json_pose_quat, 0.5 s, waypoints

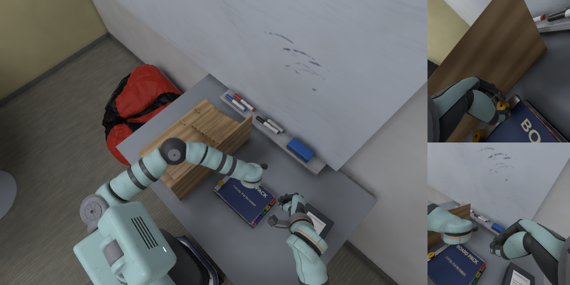R 549 -164 1061, -8 49 -87, 99 16 -1, 0, tips 13 37 104, 19 42 105, 3 41 105. L 583 78 825, 0 5 -100, -3 -100 -5, 18, tips 13 -24 104, 20 -53 105, 5 -55 104. Base. Camera 307 -203 1872, 26 37 -89, 72 -69 -8
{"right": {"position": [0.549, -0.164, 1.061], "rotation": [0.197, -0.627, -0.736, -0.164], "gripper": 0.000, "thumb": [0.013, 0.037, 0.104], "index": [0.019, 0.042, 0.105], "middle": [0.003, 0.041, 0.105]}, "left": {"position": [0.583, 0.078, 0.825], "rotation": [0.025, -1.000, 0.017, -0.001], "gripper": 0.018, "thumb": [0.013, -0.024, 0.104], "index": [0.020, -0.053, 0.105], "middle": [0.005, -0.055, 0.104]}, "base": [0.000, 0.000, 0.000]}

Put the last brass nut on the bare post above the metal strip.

{"right": {"position": [0.549, -0.102, 0.941], "rotation": [0.226, -0.474, -0.841, -0.128], "gripper": 0.001, "thumb": [0.013, 0.038, 0.103], "index": [0.018, 0.040, 0.105], "middle": [0.004, 0.040, 0.104]}, "left": {"position": [0.580, 0.078, 0.825], "rotation": [0.018, -0.861, 0.508, -0.012], "gripper": 0.003, "thumb": [0.013, -0.036, 0.101], "index": [0.019, -0.048, 0.103], "middle": [0.005, -0.052, 0.103]}}
